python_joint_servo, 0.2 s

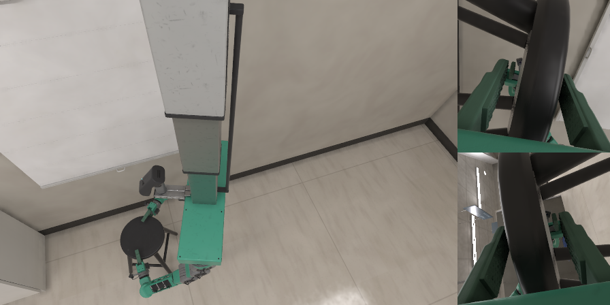R joints 11 8 5 38 127 -96 -10, 460 -88 432, 41 91 0, 0 0 -100, 58. L joints 14 9 2 41 127 -97 -9, 459 108 432, 43 -90 0, 0 0 100, 58. Torso joints 23. Base. Camera -88 544 2424, -1 -53 -85, -100 -5 3
right.servo_j([0.198, 0.143, 0.090, 0.665, 2.221, -1.674, -0.178])
right.gripper.move(0.058)
left.servo_j([0.248, 0.152, 0.039, 0.720, 2.208, -1.699, -0.152])
left.gripper.move(0.058)
torso.move(0.023)
base.move(0.000, 0.000, 0.000)

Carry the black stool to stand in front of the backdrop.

right.servo_j([0.196, 0.133, 0.093, 0.674, 2.221, -1.672, -0.177])
left.servo_j([0.250, 0.154, 0.038, 0.719, 2.208, -1.701, -0.152])
